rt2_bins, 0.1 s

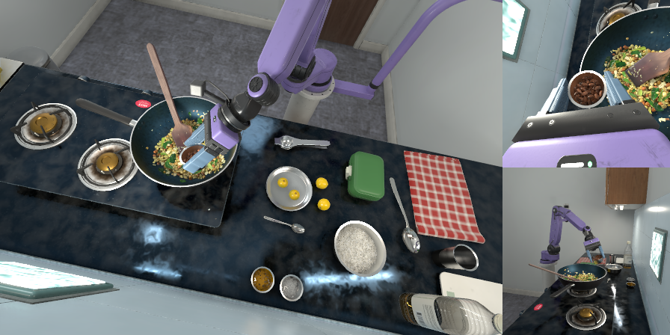R 479 -298 281, 43 -60 -67, -90 -30 -31, 65. Camera 702 -162 754, -42 0 -91, -19 98 9

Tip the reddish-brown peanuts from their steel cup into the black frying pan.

0 127 126 127 130 127 124 104
